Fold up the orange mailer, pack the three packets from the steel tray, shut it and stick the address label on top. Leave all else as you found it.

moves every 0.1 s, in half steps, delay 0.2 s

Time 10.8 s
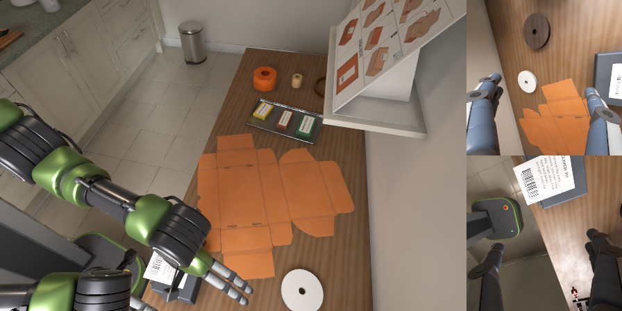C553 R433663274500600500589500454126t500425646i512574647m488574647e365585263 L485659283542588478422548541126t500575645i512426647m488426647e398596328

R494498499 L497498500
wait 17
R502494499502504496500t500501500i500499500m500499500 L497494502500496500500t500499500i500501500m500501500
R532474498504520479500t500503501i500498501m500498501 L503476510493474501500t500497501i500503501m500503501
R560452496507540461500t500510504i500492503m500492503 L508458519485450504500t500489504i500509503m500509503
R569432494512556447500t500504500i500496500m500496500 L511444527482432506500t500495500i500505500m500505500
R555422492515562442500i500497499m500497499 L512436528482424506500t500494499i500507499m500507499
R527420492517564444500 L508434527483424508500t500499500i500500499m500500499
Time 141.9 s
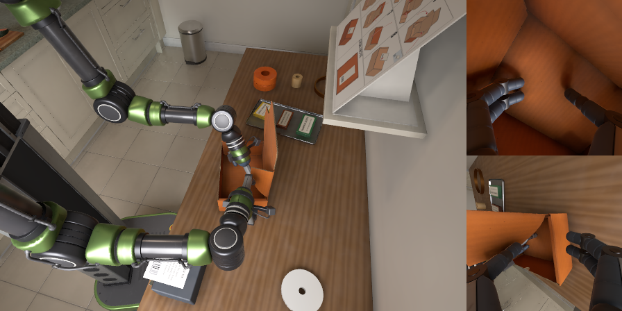C553 R505676341523577560490563423068t500456642i512541643m488541643e405639300 L500703385510599507550501413060t500539637i512463639m488463638e402638408

hold
hold
hold
hold
Lt500499501
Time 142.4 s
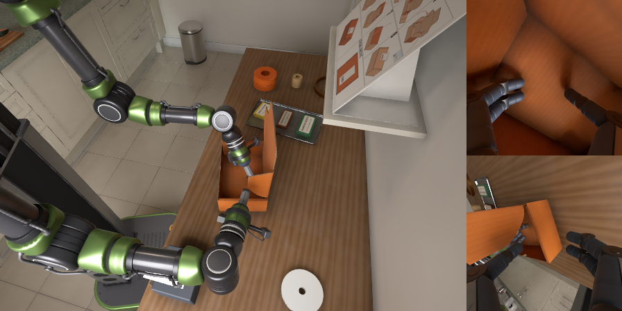C553 R499676332513578561474562426066t500458641i512541643m488541643e403640299 L500703385510599507550501413059t500539637i512463639m488462638e402638408

L496504501t500503506i500496504m500502507
L494478502t500503507m500502508
R494492518486502501500t500503500i500498500m500498500 L491440502t500504506m500501507
R481476550460506501500t500507499i500495499m500495499 L487394500m500498504
R470464582437510501500t500503500i500498500m500498500 L488366520494500499500t500501499m500497499
R467458600426514503500t500508498i500493499m500493499 L491374556481500502500t500500498m500496497
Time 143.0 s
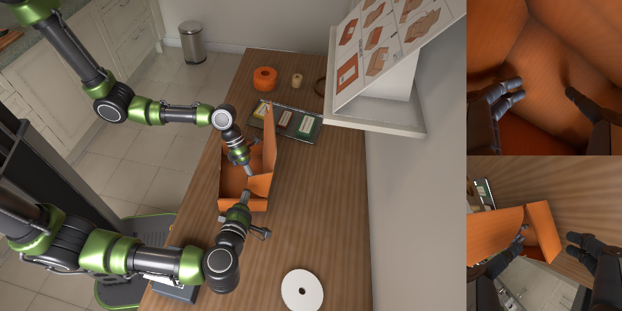C553 R500677333512579560474560425066t500458641i512541643m488541643e403640299 L500701385509599507549502413064t500542643i512459642m488463645e401638408

R481474615427522504500t500514496i500489498m500489498 L501406601468500505500t500499498
R505506626434530506500t500517495i500487497m500487497 L515442636457500506500
R525540625444534506500t500495500i500504500m500504500 L524468657450502504500
R531568610457532506500t500496499i500503499m500503499 L529480666447502504500
R524586578471524505500t500489500i500508500m500508500 L535486661447502504500
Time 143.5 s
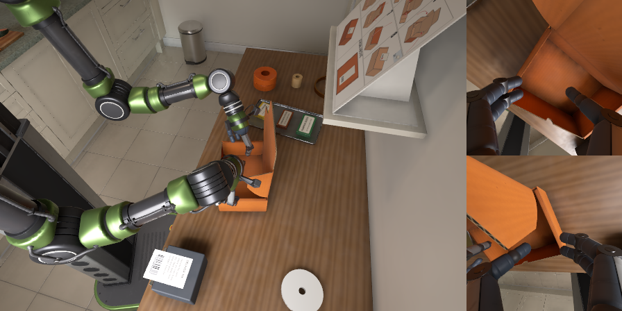C553 R495672352512598515463518409038t500474637i512529641m488529640e402640303 L500678398508599492550489414066t500542642i512459643m488460643e402638412

R511598543t500499498i500501499m500501499 L544486646452500504500
R500604516t500493500i500505498m500505498 L564488607464500503500
R496608501 L588492560
R496598495 L586496509
R499580496 L558498464
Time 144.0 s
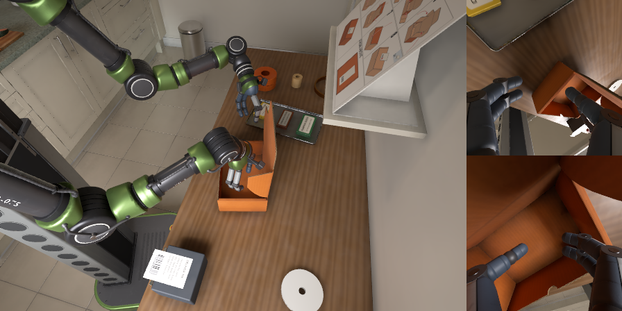C553 R500690367509599492449497414051t500466637i512535640m488535640e412637312 L509675429504590457550461422066t500542642i512459643m488459643e419630428

R499554496 L509500450495502497500
L457504455485510491500
Rt500498501 L428508460477522477500
Rm500500501 L426512454473534465500
Rt500498501m500500502 L445512437477540452500
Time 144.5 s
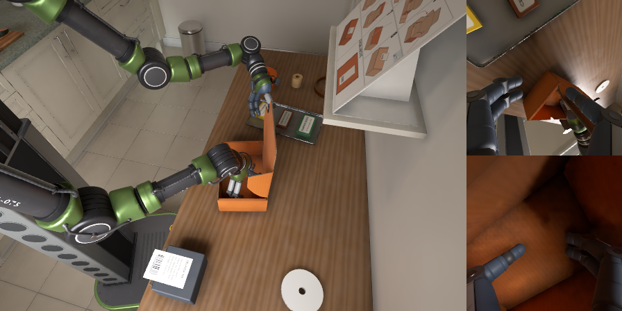C553 R501704367510599493449499414058t500463636i512538638m488538637e412637312 L517675425505587452548456424066t500542642i512459643m488459643e427625431

Rt500497502 L467508419488538443500t500501500
L494504405502530438500
Rt500496502 L520498403515516435500t500504500
Rm500499502 L546494413523504446500t500505500
Rt500495502 L569492433528496468500
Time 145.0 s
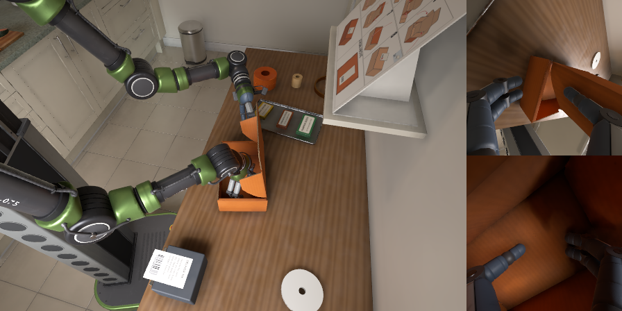C553 R501703367510599493449499414058t500463637i512538638m488539637e412637312 L508677413519577439511437423063t500539641i512459643m488459643e417632426

Rm500500503 L569492455524494486500t500505501
L550494476516494495500t500504501
Rt500495502
L508498497
hold
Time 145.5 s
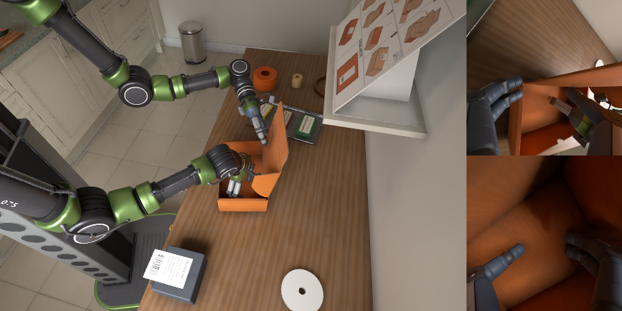C553 R500703367509599493449499414059t500462637i512538638m488537638e412637312 L519676400537580452497449414068t500543642i512459643m488459643e416633420

Rm500501502 Lt500501500
L481502505494502502500
Rt500494501 L447504517481506505500
Rm500502502 L425508541474508518500t500499500
L425508570471506538500
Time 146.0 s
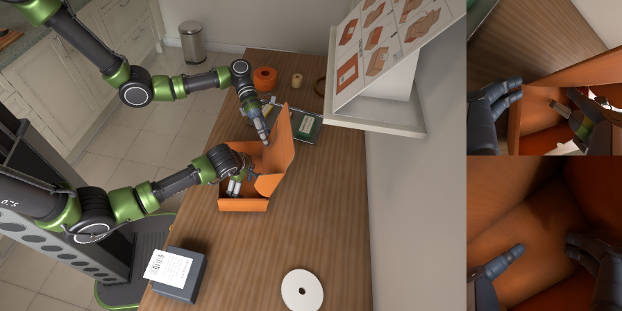C553 R500703367509599493449499414058t500462638i512538638m488537639e413637312 L519676400537580452497450414068t500544642i512459643m488459643e416633420

Rt500494501 L437504591478500553500
Rt500494501m500503502 L443500602485490558500t500499500
L451498587492486547500t500499500
Rt500493501 L468498553496488531500
hold
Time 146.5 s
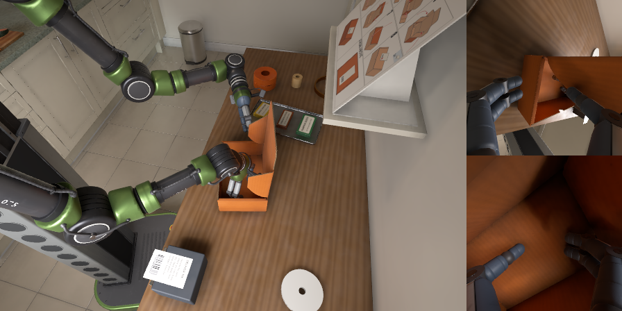C553 R500703367509599493449499414059t500462637i512538638m488537638e413637312 L505677413517577439510437423067t500543642i512459643m488459643e416632426

Rm500503502 L495498507
hold
hold
hold
Rm500504502
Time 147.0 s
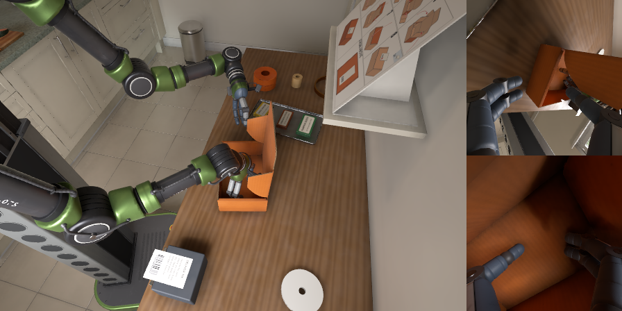C553 R500703367509599493449499414059t500461637i512538638m488537638e413637312 L501676420510578438523438425067t500543642i512459643m488459643e416632428

L502500499
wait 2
L502500499
Rm500504502
Rt500493502
hold
Rm500505502
R495508497e500490500 L499490498e500490500
R495492497e500474500 L499474498e500474500
R495470497m500505502e500458500 L499454498e500458500
R496448498e500448500 L499440498e500448500
